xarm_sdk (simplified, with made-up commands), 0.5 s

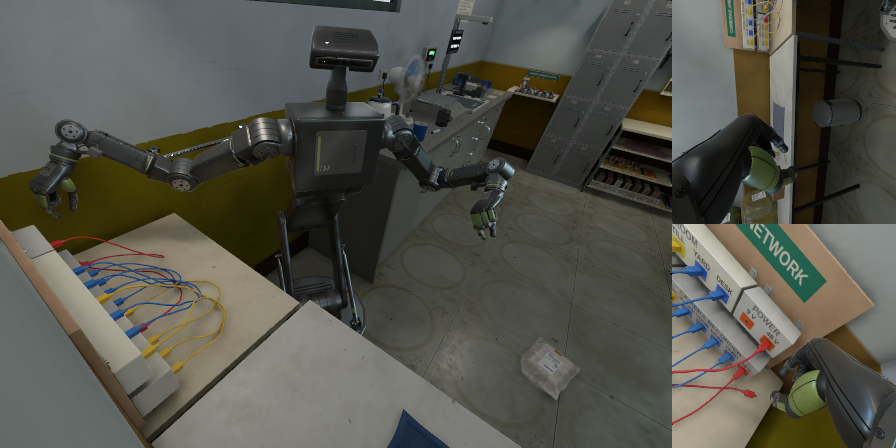R 7 -790 212, 0 -3 -100, 75 -66 2, 13, tips 15 27 124, 15 67 126, 7 43 74, -10 40 66, -21 39 59. L 378 419 208, 68 7 -73, -9 100 1, 12, tips 16 -28 125, 15 -66 126, 6 -44 74, -10 -41 66, -21 -39 59. Base. Camera 922 -331 763, -74 31 -59, 32 94 9
right.set_servo_cartesian([7.1, -790.4, 212.0, 179.0, 1.0, 48.6])
right.set_gripper_position(114)
right.move_thumb(15.1, 27.0, 124.3)
right.move_index(15.3, 66.7, 125.6)
right.move_middle(6.7, 43.0, 74.1)
right.move_ring(-10.1, 40.3, 66.1)
right.move_little(-21.3, 39.2, 59.4)
left.set_servo_cartesian([378.3, 418.7, 208.1, 179.4, 43.5, -175.3])
left.set_gripper_position(110)
left.move_thumb(15.6, -27.6, 124.7)
left.move_index(14.8, -66.3, 125.8)
left.move_middle(6.4, -43.6, 74.0)
left.move_ring(-9.6, -40.6, 65.6)
left.move_little(-21.0, -39.1, 59.4)
base.move(0.0, 0.0, 0.0)

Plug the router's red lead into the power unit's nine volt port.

right.set_servo_cartesian([13.5, -819.5, 102.0, 179.1, 0.5, 47.7])
right.set_gripper_position(116)
right.move_thumb(14.5, 26.6, 124.0)
right.move_index(14.9, 67.3, 124.7)
right.move_middle(6.6, 43.1, 74.3)
right.move_ring(-10.2, 40.4, 66.1)
right.move_little(-20.9, 39.1, 59.4)
left.set_servo_cartesian([379.0, 418.5, 207.9, 179.4, 43.3, -175.2])
left.set_gripper_position(109)
left.move_thumb(16.0, -27.7, 124.4)
left.move_index(14.6, -66.0, 125.7)
left.move_middle(6.4, -43.7, 73.9)
left.move_ring(-9.7, -40.5, 65.2)
left.move_little(-21.6, -39.1, 58.7)
base.move(-0.1, 0.0, 0.0)
